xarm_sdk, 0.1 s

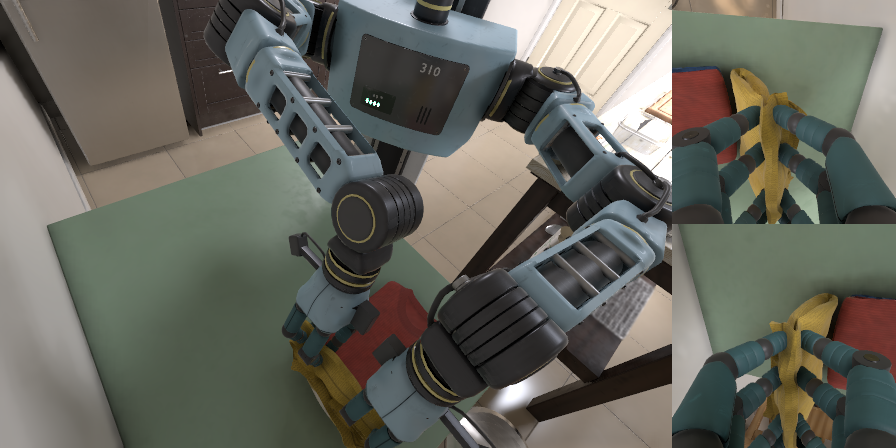R 580 30 160, 29 -9 -95, -84 46 -30, 5, tips 18 -3 129, 19 18 129, -19 15 130, -19 -6 130. L 637 123 162, 23 -20 -95, 84 -46 30, 4, tips 20 -3 128, 19 -23 130, -19 -21 130, -19 -1 129. Base. Camera 739 58 596, -64 -13 -76, -36 92 14
right.set_servo_cartesian([580.1, 29.7, 160.2, -162.5, 3.6, -117.7])
right.set_gripper_position(36)
right.move_thumb(17.8, -3.0, 129.1)
right.move_index(18.6, 17.9, 129.3)
right.move_middle(-18.6, 14.7, 130.1)
right.move_ring(-18.6, -5.7, 130.3)
left.set_servo_cartesian([636.9, 122.9, 162.0, 162.5, 3.7, 60.2])
left.set_gripper_position(32)
left.move_thumb(20.0, -2.9, 128.3)
left.move_index(18.6, -23.3, 129.9)
left.move_middle(-18.6, -20.7, 130.0)
left.move_ring(-18.6, -0.7, 129.2)
base.move(0.0, 0.0, 0.0)

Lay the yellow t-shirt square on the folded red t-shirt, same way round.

right.set_servo_cartesian([567.1, 36.9, 159.6, -161.8, 3.5, -117.6])
right.set_gripper_position(0)
right.move_thumb(18.6, 17.6, 115.8)
right.move_index(18.6, -13.9, 111.0)
right.move_middle(-18.6, -20.5, 107.9)
right.move_ring(-18.6, 27.7, 104.5)
left.set_servo_cartesian([624.6, 131.1, 161.4, 161.8, 3.7, 59.9])
left.set_gripper_position(0)
left.move_thumb(18.6, -22.3, 114.6)
left.move_index(18.6, 11.9, 112.3)
left.move_middle(-18.6, 14.7, 111.1)
left.move_ring(-18.6, -31.8, 104.0)
base.move(0.1, 0.1, 0.0)
